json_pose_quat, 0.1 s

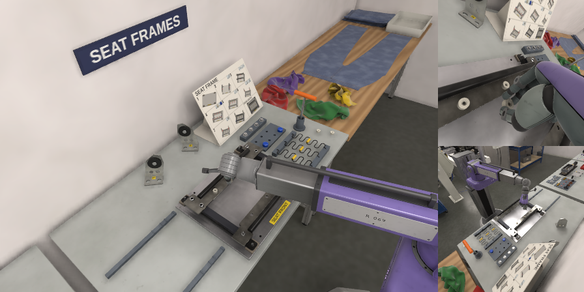R 734 45 120, 1 1 -100, 50 -86 0, 10, tips 15 35 122, 24 60 122, 6 61 123, -8 29 65, -17 31 56. Base. Camera 271 643 999, 48 -56 -68, -79 -62 -4
{"arm": {"position": [0.734, 0.045, 0.120], "rotation": [0.002, -0.965, -0.261, -0.006], "gripper": 0.010, "thumb": [0.015, 0.035, 0.122], "index": [0.024, 0.060, 0.122], "middle": [0.006, 0.061, 0.123], "ring": [-0.008, 0.029, 0.065], "little": [-0.017, 0.031, 0.056]}, "base": [0.000, 0.000, 0.000]}

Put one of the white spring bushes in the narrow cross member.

{"arm": {"position": [0.672, 0.067, 0.111], "rotation": [0.002, -0.984, -0.180, -0.001], "gripper": 0.000, "thumb": [0.016, 0.046, 0.118], "index": [0.023, 0.057, 0.121], "middle": [0.006, 0.054, 0.120], "ring": [-0.008, 0.029, 0.063], "little": [-0.016, 0.030, 0.057]}}
